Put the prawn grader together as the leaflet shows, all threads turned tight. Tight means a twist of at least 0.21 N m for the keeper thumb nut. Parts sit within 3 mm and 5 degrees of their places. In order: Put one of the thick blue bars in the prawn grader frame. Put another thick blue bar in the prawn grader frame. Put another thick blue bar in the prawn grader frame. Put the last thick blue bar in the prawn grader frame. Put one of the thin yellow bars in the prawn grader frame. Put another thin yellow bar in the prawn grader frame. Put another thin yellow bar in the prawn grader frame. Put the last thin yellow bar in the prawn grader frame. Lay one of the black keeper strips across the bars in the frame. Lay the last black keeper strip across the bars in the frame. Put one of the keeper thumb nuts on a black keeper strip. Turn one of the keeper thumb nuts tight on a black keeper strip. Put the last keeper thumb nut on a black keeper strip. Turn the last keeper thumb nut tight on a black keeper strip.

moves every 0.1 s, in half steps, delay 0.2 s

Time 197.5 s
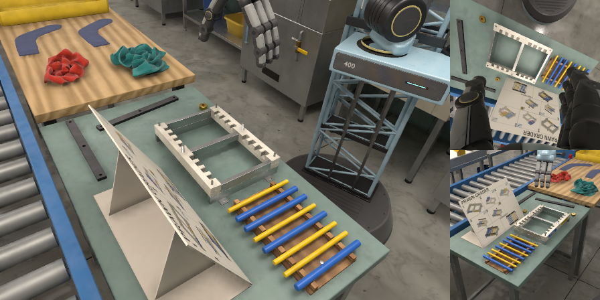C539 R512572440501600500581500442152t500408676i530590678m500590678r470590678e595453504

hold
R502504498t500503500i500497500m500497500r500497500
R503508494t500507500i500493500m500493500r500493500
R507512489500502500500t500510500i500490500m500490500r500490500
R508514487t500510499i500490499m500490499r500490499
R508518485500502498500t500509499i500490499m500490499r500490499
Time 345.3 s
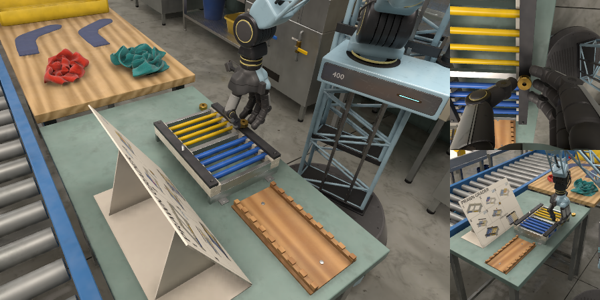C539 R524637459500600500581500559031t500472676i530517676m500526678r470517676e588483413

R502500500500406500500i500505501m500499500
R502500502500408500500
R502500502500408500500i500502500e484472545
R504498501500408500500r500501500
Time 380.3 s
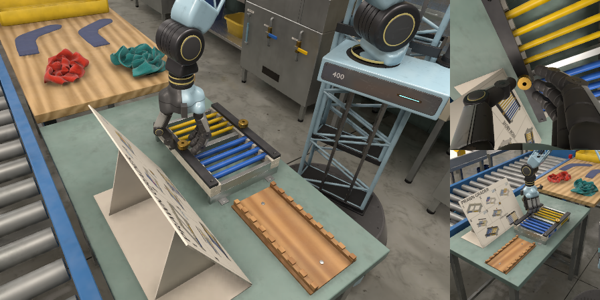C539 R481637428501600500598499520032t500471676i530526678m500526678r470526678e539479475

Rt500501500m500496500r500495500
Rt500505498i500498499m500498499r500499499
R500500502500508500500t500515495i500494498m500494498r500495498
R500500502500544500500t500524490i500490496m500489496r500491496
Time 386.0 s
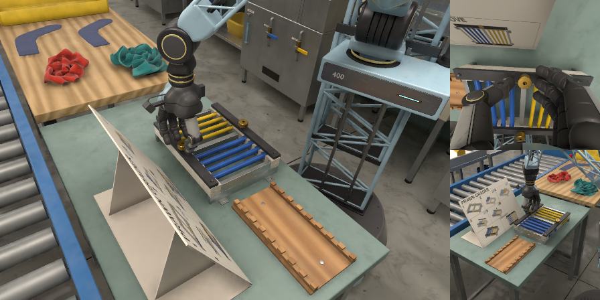C539 R481636429500600500434500575039t500468676i530529678m500530678r470529678e566489419

R500498500500402498500
R500500500500400500500e480482543
R500500500500400500500
R500500500500400500500
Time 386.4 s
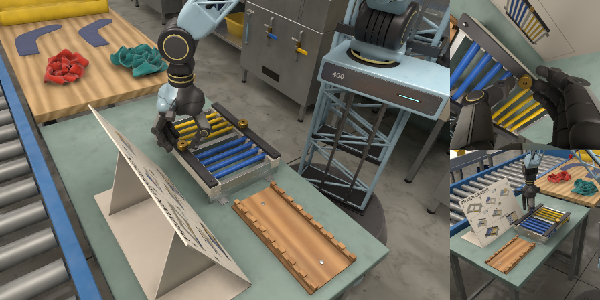C539 R481636429501600500401500512039t500468676i530529678m500530678r470529678e561484429

R500500500498398498500
R500500500500396498500
R500498500500396500500e481490543
R502500500500396500500
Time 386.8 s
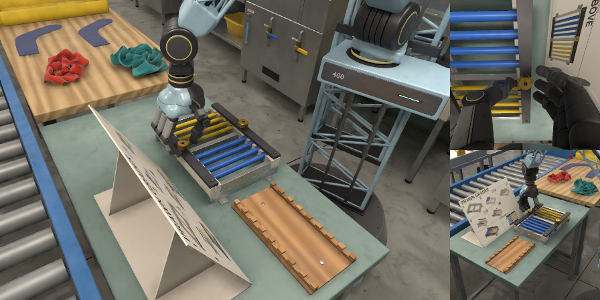C539 R481637429501600500420501440039t500468676i530529678m500530678r470529678e556480439

R500500500500396500500
R498500500498396500500
R500500500500396500500
R502500502500396500500
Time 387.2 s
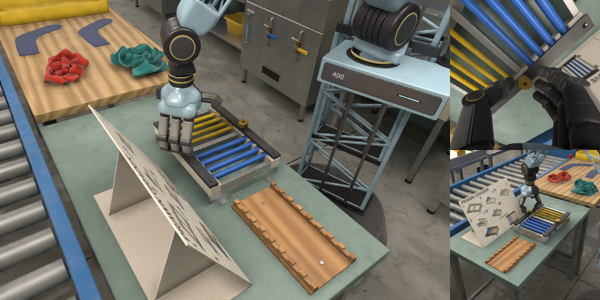C539 R481637429500600500486500401039t500468676i530529678m500530678r470529678e552478449

R502500500500396498500e479498541
R500500500500396498500
R500500498500396500500
R500500500500396500500
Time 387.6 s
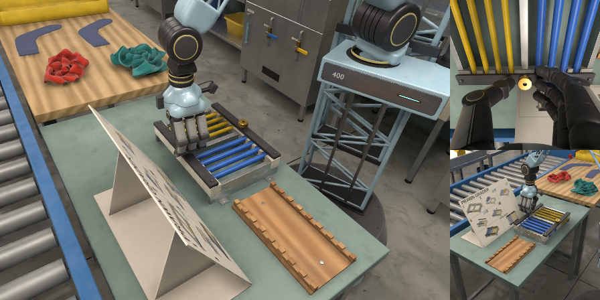C539 R481636429501600500560500420039t500468676i530529678m500530678r470529678e547477459

R500500500500396500500
R500506500498396500500
R500508500498408500500
R500504500500448500500
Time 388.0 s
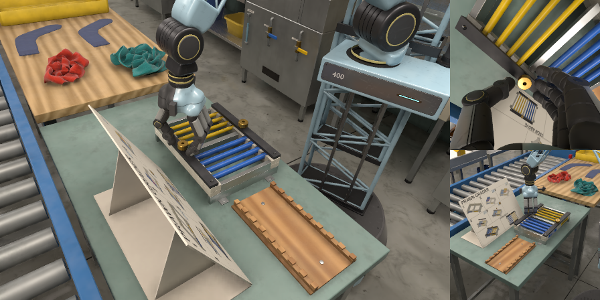C539 R481637428500600500599500486039t500468676i530529678m500530678r470529678e543478468

R500500500500484500500
hold
R500500500
Rt500503500i500497500m500497500r500498500
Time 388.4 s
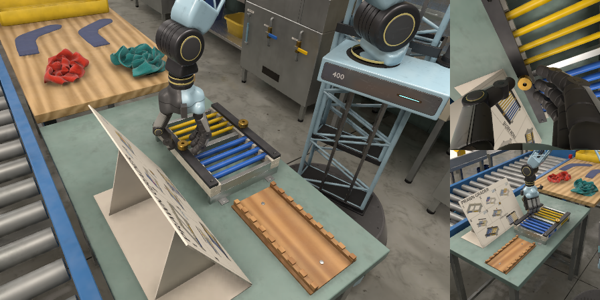C539 R481637429500600500598500520039t500468676i530529678m500530678r470529678e539479474

Rt500505500i500495500m500494500r500495500
R502500500t500505500i500495500
Rt500505500i500495500m500494500r500496500
Rt500505500i500495500m500494500r500496500
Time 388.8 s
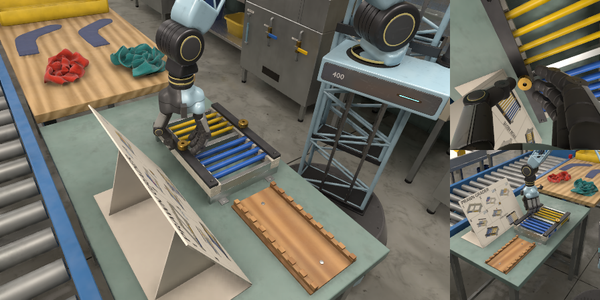C539 R481638429500600500598500519032t500471676i530526678m500526678r470526678e539479474

Rt500501500i500496500r500496500
Rt500502499i500499499m500498499r500501500
Rt500513495i500495498m500493497r500496498
R500500500500512500500t500522491i500491496m500489495r500491496
R500500500500552500500t500527489i500488496m500485495r500488496e512496470
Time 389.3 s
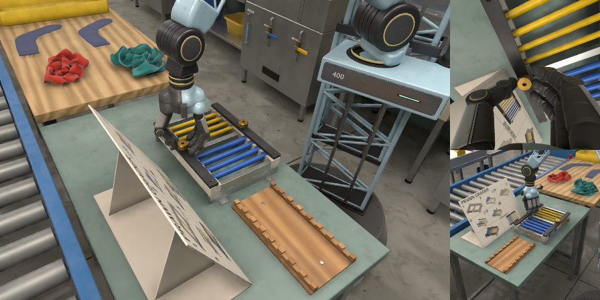C539 R481638428500600500598500519026t500473676i530521678m500523679r470522678e539479474

R502498500500588500500
R504498501500604500500m500482494r500495499
R506498501500606500500t500519492i500499500m500483494r500499500
R506498499502606500500t500517493i500502501m500484495r500502501
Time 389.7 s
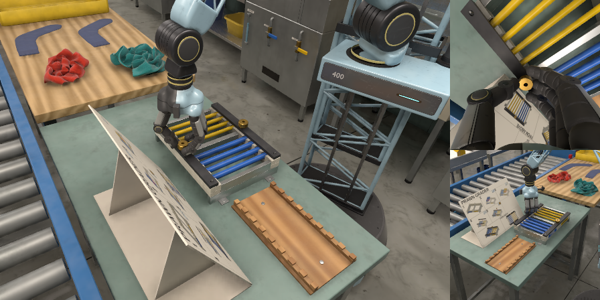C539 R481638428500600500599500485023t500478675i530510674m500524678r470512674e541478469

R506498499502608500500t500513495i500504502m500486496r500504502
R506498497500608500500t500512496r500504502e527500446
R506498497500606500500t500511496i500503501m500487496r500503501
R506498497500606500500t500511496
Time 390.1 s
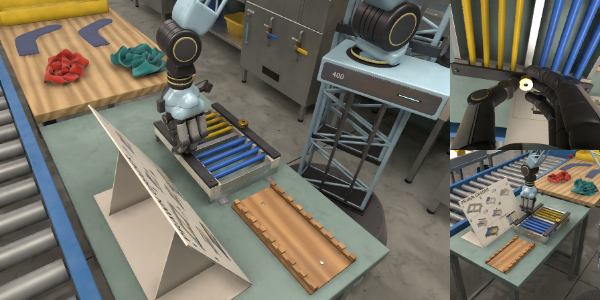C539 R481638429501600500559500419023t500478675i530510675m500524678r470512674e546478460

R504500497502606500500t500510497i500502501m500488497r500502501
R504500497502606500500
R504498497500606500500
R502500498500608500500i500501500r500501500e527510448
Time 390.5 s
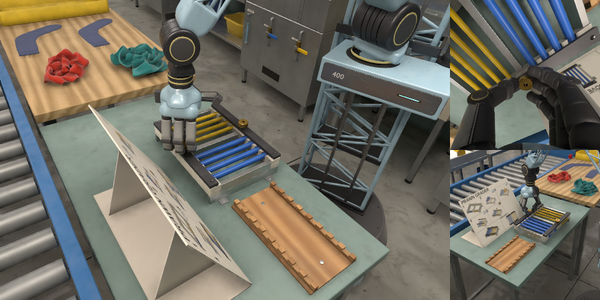C539 R481638429501600500484500401024t500477675i530513676m500524679r470515676e550479450

R502500498500608500500t500509497m500489497
R501500496502604500500t500507497i500502500m500491497r500502500
R502500498500602500500m500490496
R500500498500602500500
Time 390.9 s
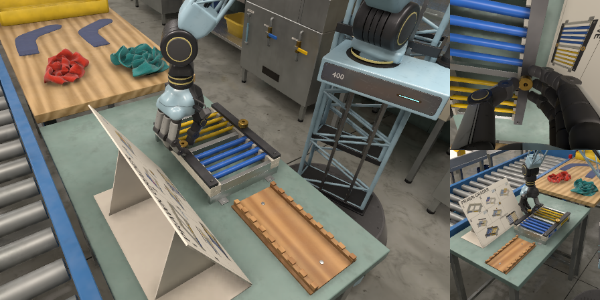C539 R481638429501600500419500442024t500477676i530514676m500524679r470516676e555481440

R500500498500602500500t500510497i500499500m500489497r500499500e525522444
R500500498502602500500t500513495i500497499m500487496r500497499
R500498498502600500500t500515495m500486496
R500498500500598500500i500497499m500485496r500497499
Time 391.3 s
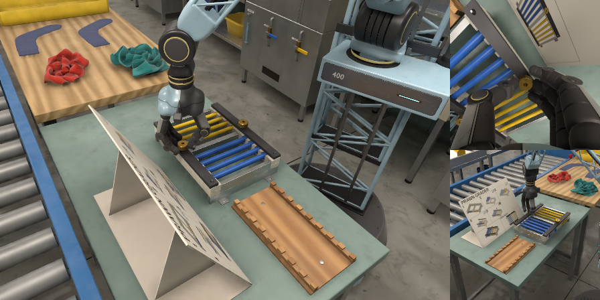C539 R481638429501600499401501514024t500477675i530516676m500524678r470518676e560484429

R498498500500596502500t500513496
R498500500500596502500t500511496i500499500r500499500
R498500502500594500500t500510497i500501501m500488497r500501501
R498500502500594500500t500508497i500502501m500489497r500502501e518534455
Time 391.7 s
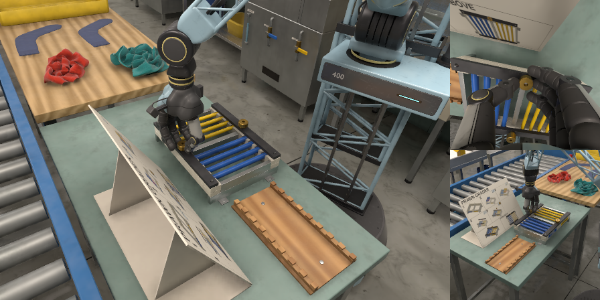C539 R482638429501600500436500577024t500478676i530513675m500524679r470515675e565489419

R500500502500592500500t500507497i500503501r500503501
R500500502500592500500t500506498m500491497
R501500504500592500500t500505498i500503501r500503501
R500500502500590500500t500507498i500501501m500490497e517538461
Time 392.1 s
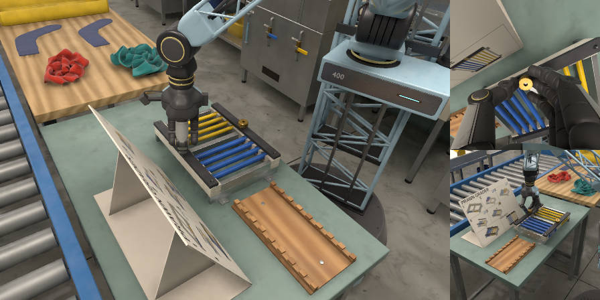C539 R481638428500600500501500600024t500477676i530514676m500524679r470516676e569496410

R500500502500590500500t500509497m500490497r500499500
R500500502500578500500t500511496i500499499
R500500502500544500500
Rt500511497m500489497
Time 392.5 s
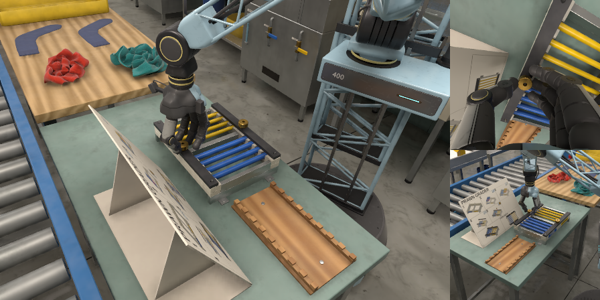C539 R481638429500600500563500577024t500475676i530516677m500523679r470518677e573503402

Ri500499500
hold
Rt500507498m500492498
R503498504t500502499m500498499
Rt500499500i500501500m500501500r500501500
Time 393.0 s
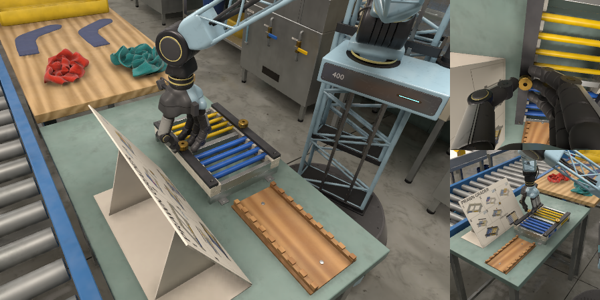C539 R481638429500600500577500563024t500476676i530514676m500523679r470517677e573505401

R502498502i500502500
R500496502t500500499m500501500r500502500
R500496502t500500499i500502500m500501500r500502500
R500496500500490500500t500497499i500504500m500504500r500504500
R502498500500456500500t500493500i500511501m500506500r500509501
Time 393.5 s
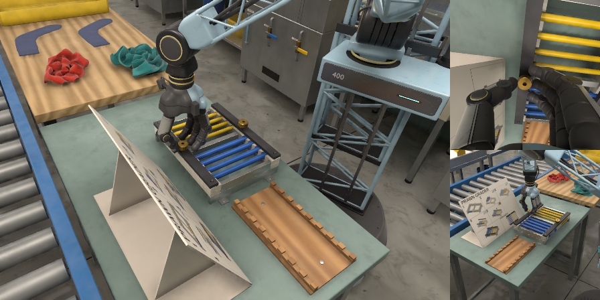C539 R481637429500600500577500563028t500473676i530516676m500524679r470518677e574504401

R504498499500424500500i500511501m500505499r500509501e491474523
R504498499500412500500t500497500i500509501m500502499r500507501
R504498497502408500500
R502498500500408500500t500501500i500502501r500502500
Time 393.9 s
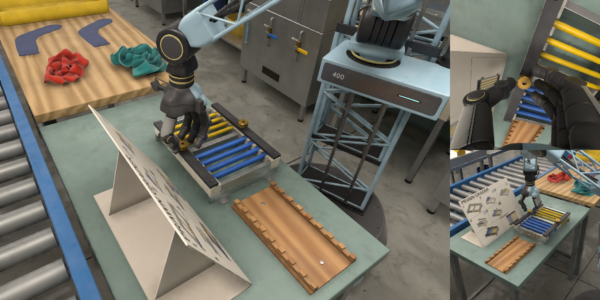C539 R481637429500600500555500583038t500468676i530525677m500529679r470525677e573501404

R503500504500408498500
R503500504500408500500r500501500e483470539
R500500502500408500500
R501498504500408500500
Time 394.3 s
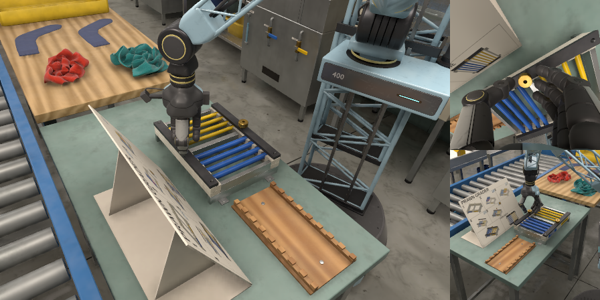C539 R482637429501600500489500599038t500468676i530529678m500530678r470529678e569494412

R499498506500406500500
R499500506500404500500
R497500504500404498500e478478543
R495498505500402498500
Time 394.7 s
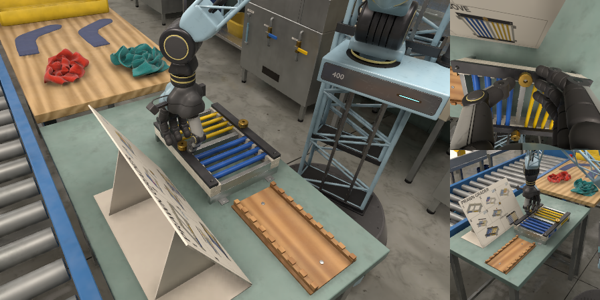C539 R482637430500600500428500569038t500468676i530529678m500530678r470529678e565487421

R494498503500400500500
R494500503498400500500
R492500501498400500500
R490500501500398500500e475490542
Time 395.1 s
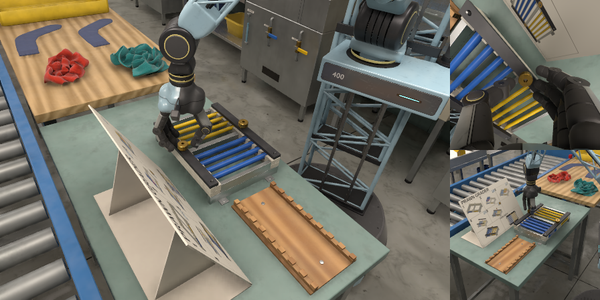C539 R481637431500600501400500503038t500468676i530529678m500529678r470529678e560483431

R490498497500396500500
R493500493500396500500
R493500495500396500500
R495500493500394500500
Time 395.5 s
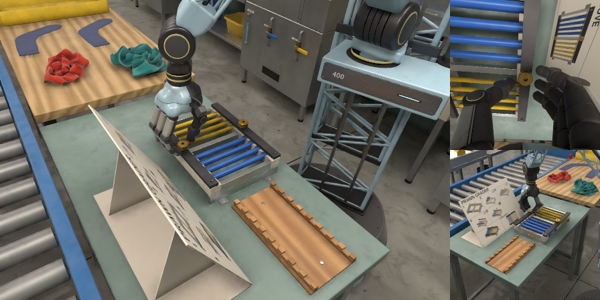C539 R480637430500600500426500432038t500468676i530529678m500529678r470529678e554480441

R496500488500394500500
R498500488500394500500e481498537
R503500490500396498500e483498537
R505500489500396498500
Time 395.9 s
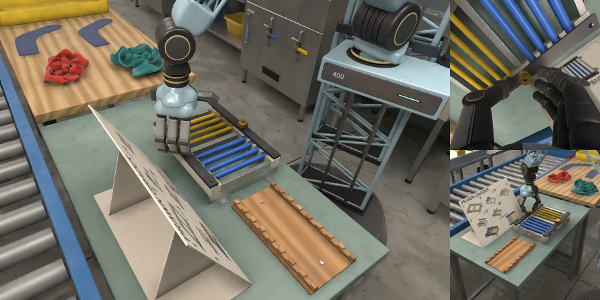C539 R478637429500600500497500400038t500468676i530529678m500529678r470529678e549479451

R505500491500394500500
R507500491498394500500
R511502492498396500500
R510504497500408500500
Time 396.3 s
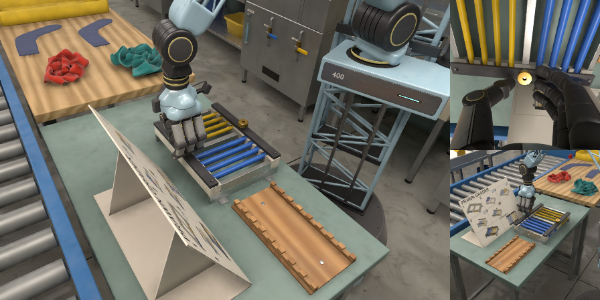C539 R479637426501600501569500427038t500468676i530529678m500529678r470529678e545479459

R506504499500448500500
R502502500500484500500
hold
hold
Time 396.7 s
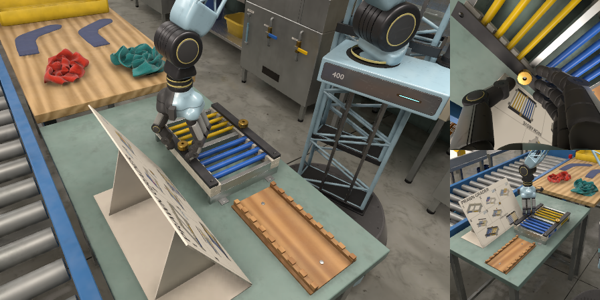C539 R481638425500600500598500481038t500468676i530529678m500529678r470529678e542479467

Rt500503500i500497500m500498500r500498500
Rt500505500i500495500m500495500r500496500
Rt500505500i500495500r500496500
Rt500505500i500495500m500495500r500496500
Rt500505500i500495500m500495500r500496500
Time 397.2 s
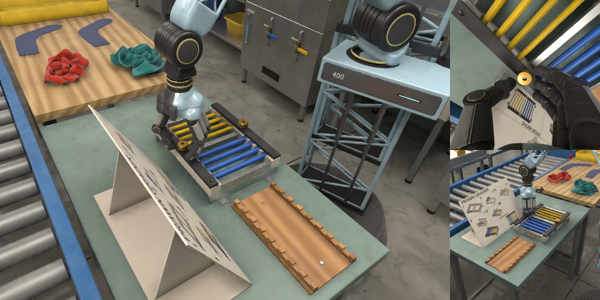C539 R481638425500600500598500482034t500470676i530527678m500528678r470528678e542479467

Rt500505500i500495500m500495500r500496500
Rt500505500i500495500m500495500r500496500
Rt500499500i500495500m500495500r500496500
Rt500499500i500495500m500495500r500496500
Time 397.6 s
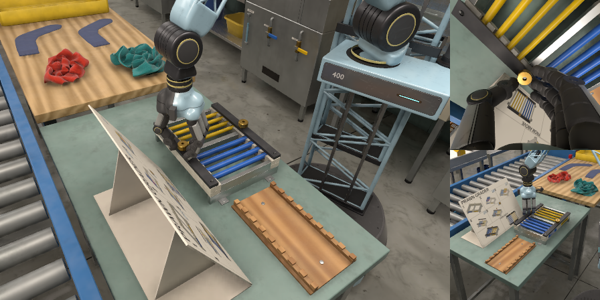C539 R481638425500600500598500482022t500476676i530521678m500522678r470523678e542479467

Ri500495500m500500499r500496501
Rm500501500r500496501
Ri500499500r500495500
Rt500506498i500496498m500496499r500498498
Rt500516494i500491496m500491497r500494497
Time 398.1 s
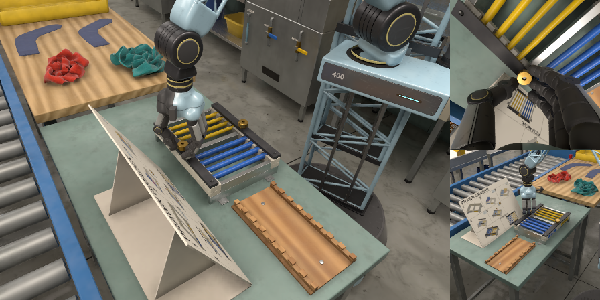C539 R481638425500600500598500482021t500475676i530515679m500519678r470517679e542479467

Rt500525489i500486494m500486495r500490495
Rt500520491i500488495m500489496r500493497
Rt500517493i500489496
R500498500500506500500t500519492i500487495m500487496r500499500
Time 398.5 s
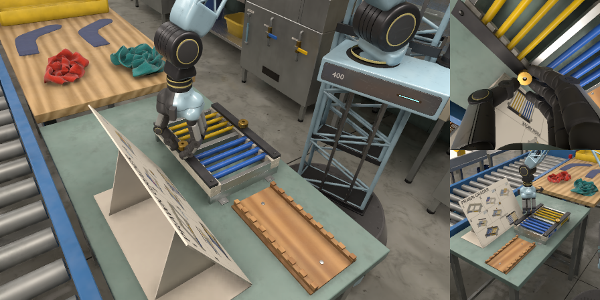C539 R481638425500600500598500482016t500479675i530514678m500518678r470510676e542479467

R496498503500544500500t500522491i500486495m500486495r500497500
R493498505500584500500t500521491r500498500e519498461
R493498507500604500500t500517493i500488495m500488495r500501500
R495498509500608502500t500520492i500486495m500486495r500500499
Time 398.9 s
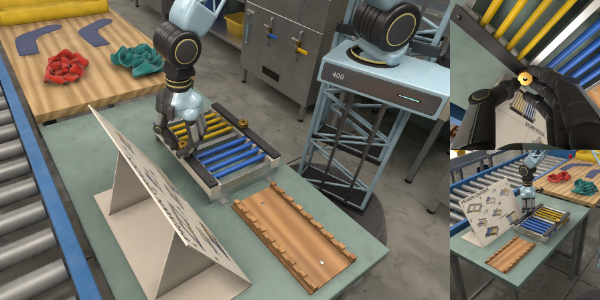C539 R480638426501600500595499469015t500480675i530514678m500518678r470506674e542479466

R495498511500608502500t500522490i500485494m500485494r500498499
R497498510500608500500t500524489i500484493m500484494
R500498512500610500500
R504498512502610500500t500523489
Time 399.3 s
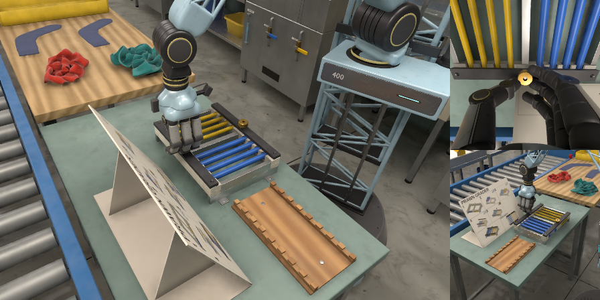C539 R478638427500600500546500411015t500480675i530514678m500518678r470505673e546479457

R506498511502608500500e527504448
R507498509500608500500e527504448
R509498509500608500500
R511498507502608500500
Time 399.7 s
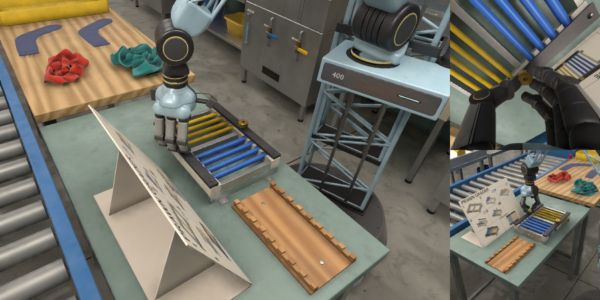C539 R478638430501600500468500405015t500480675i530514678m500518678r470503673e550480448

R511498505502606500500
R512496502502604500500
R512496500500604500500
R512498498500604500500t500522490m500482493e531516447
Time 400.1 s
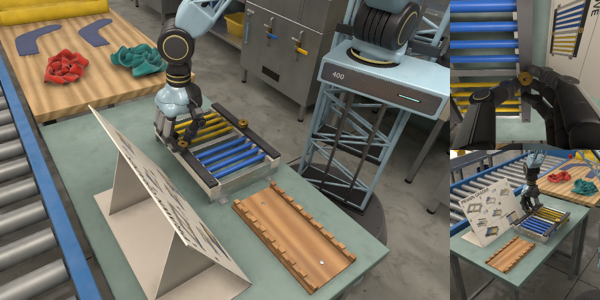C539 R480638432500600500410500456015t500480675i530514678m500518678r470503673e555481438

R512498496500604500500e531520445
R511498492500602500500e531522445
R509496489500598500500m500486495
R507496489500594498500i500481493
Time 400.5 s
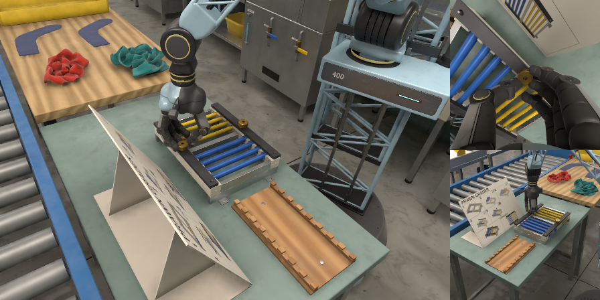C539 R482638432500600500404500530011t500482674i530515678m500516677r470503673e561484428

R505496489500588500500i500483494
R503496490500580500500
R501498492500570500500i500483493m500483493
R501498496500558498500t500520491m500480492
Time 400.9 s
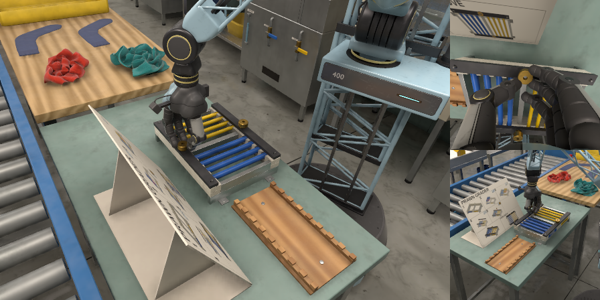C539 R484638431500600500444500583013t500481675i530515679m500518678r470503673e567489419

R497498494500538500500i500481491m500483493
R496498497500518500500i500483492m500486494
R496498499
hold
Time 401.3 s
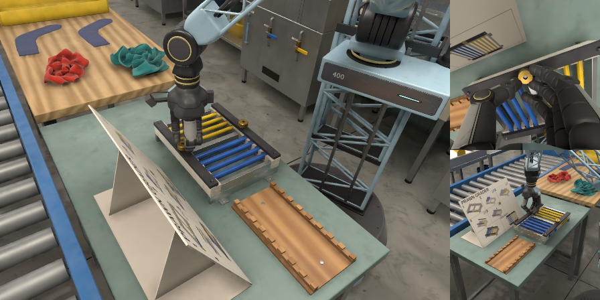C539 R485638429500600500481500598011t500482674i530516679m500516678r470503673e570492413

Rt500519492i500483493
Rt500509496i500492497m500493497
Rt500499500i500499500m500499500
R496496501i500501500m500501500r500501500
R496494501
R498494500t500501499i500501499m500500499r500502500e503504496
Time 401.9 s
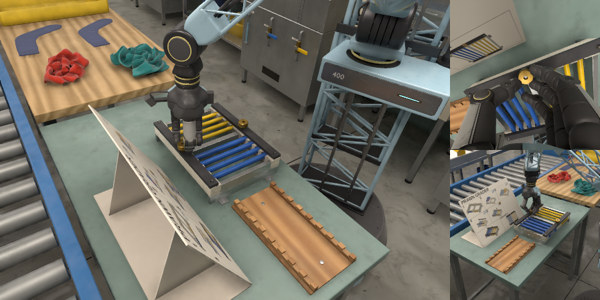C539 R485638429500600500482500598014t500481675i530517679m500518678r470503673e570492413

R498494502t500500499i500501499m500500499r500503500
R498492500t500496499i500505499m500503499r500507501
R498488500t500490500i500511499m500508499r500517503
R498484500t500486501i500512500m500512500r500521504
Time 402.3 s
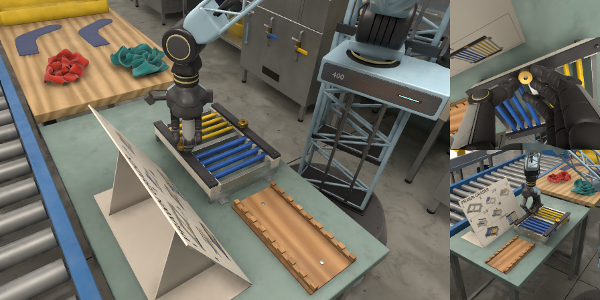C539 R484637429500600500484500599019t500478675i530518679m500520678r470505673e571493412

R496480501t500486501i500512500m500512500r500521503
R496470501t500487501i500511500m500511501r500518502
R498456500t500488500i500511500m500510500r500515501
R509442505500496500500t500488500i500511500m500511500r500514501
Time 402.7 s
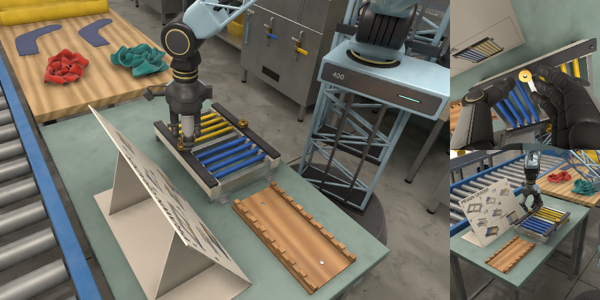C539 R484633429500600500484500599041t500466675i530530678m500531678r470526677e572491413

R522434515500488500500t500488500i500511500m500511500r500513500
R540434529500478500500t500489500i500510500m500510500r500511500
R558442543500466500500t500493500e551434552
R569450549500458498500t500497500
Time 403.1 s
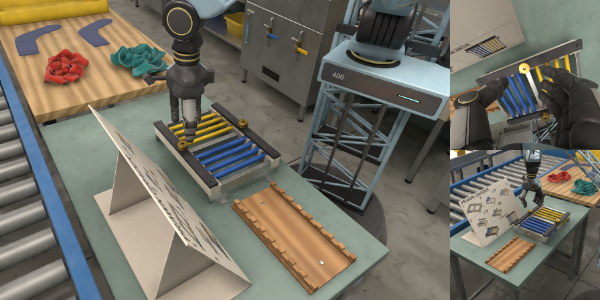C539 R485622431500600500480500598068t500453676i530544678m500544678r470543678e578484417

R574456553502452498500
R572458553502452500500
R571460551502452500500
R567462548502458498500
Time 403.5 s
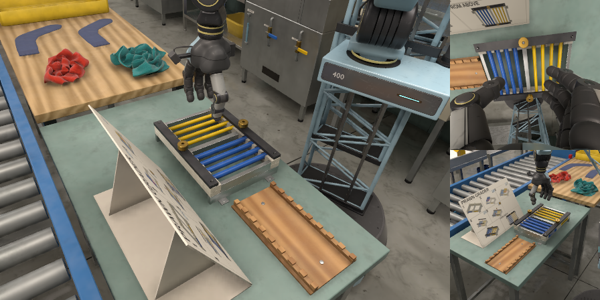C539 R499610441500600499452500588080t500447676i530550678m500550678r470550678e589468431

R558466543502466498500
R547472536502476498500
R540478527502482498500
R524488517502490498500
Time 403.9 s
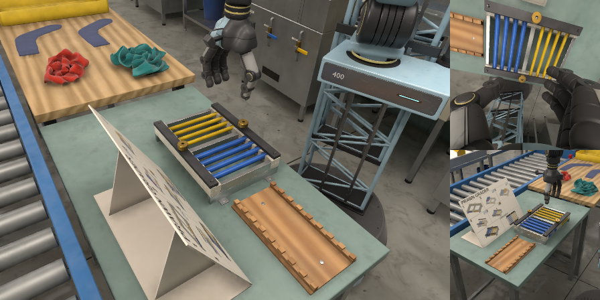C539 R513602451499600500427500569080t500447676i530550678m500550678r470550678e600456451

R511494507
R502500502500500500500
hold
hold
